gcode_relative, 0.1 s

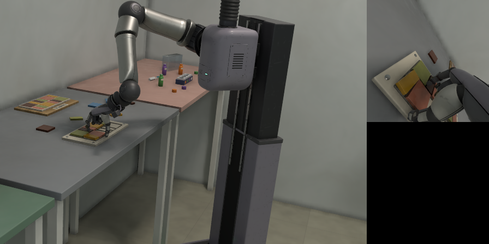R 471 -89 28, 0 -15 -99, 71 -70 11, 38, tips 12 5 104, 12 75 105, 5 37 54, -8 35 48. Base. Camera 969 1488 605, -44 -84 -30, -89 44 9

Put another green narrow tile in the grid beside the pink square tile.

G91 G1 X0.8 Y-9.4 Z5.9 A0.3 B0.3 C2.1 S45.7
M100 (middle) 0.0 -0.3 1.1
M100 (ring) 0.0 -0.5 1.5
